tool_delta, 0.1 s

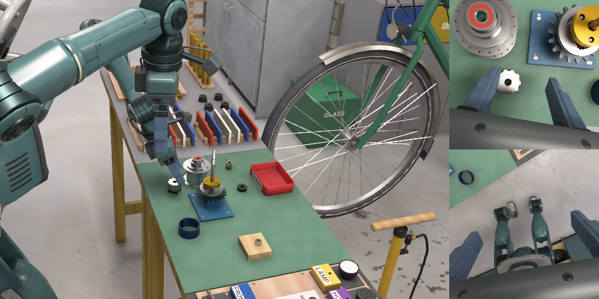R -78 487 860, 0 100 0, 5 0 -100, 110. L -67 829 1235, 41 91 8, 21 -1 -98, 57. Base. Camera 904, 3 52 85, 100 -7 0

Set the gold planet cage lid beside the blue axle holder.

R500500501 L525534481500500500501 B500500500
